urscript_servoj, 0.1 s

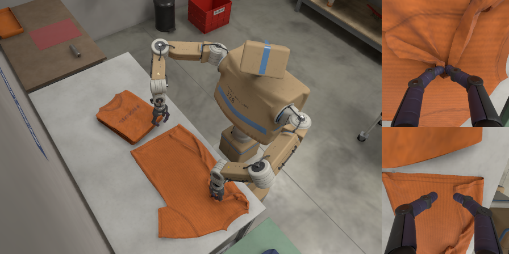R joints 98 41 -114 104 -71 1 -28, 377 -303 141, 0 0 -100, -100 0 0, 28, tips 0 -23 146, 0 22 147. L joints 89 19 -125 91 -55 -1 72, 380 204 50, -1 0 -100, 0 100 0, 0, tips 0 7 147, 0 -9 148. Torso joints 578. Base. Camera 888 606 1558, -36 -45 -82, -80 60 3
servoj([1.7182, 0.7136, -1.9874, 1.8140, -1.2332, 0.0243, -0.4920]) # right
rq_move(198) # right
set_thumb([0.000, -0.023, 0.146]) # right
set_index([0.000, 0.022, 0.147]) # right
servoj([1.5620, 0.3307, -2.1744, 1.5901, -0.9603, -0.0237, 1.2596]) # left
rq_move(255) # left
set_thumb([0.000, 0.007, 0.147]) # left
set_index([0.000, -0.009, 0.148]) # left
set_torso([0.578])
set_base([0.000, 0.000, 0.0000])

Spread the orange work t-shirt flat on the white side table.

servoj([1.7226, 0.7149, -1.9859, 1.8171, -1.2366, 0.0275, -0.4903]) # right
servoj([1.5425, 0.3085, -2.1620, 1.5417, -0.9645, -0.0177, 1.2421]) # left
set_thumb([0.000, -0.029, 0.122]) # left
set_index([0.000, 0.039, 0.109]) # left
set_torso([0.576])
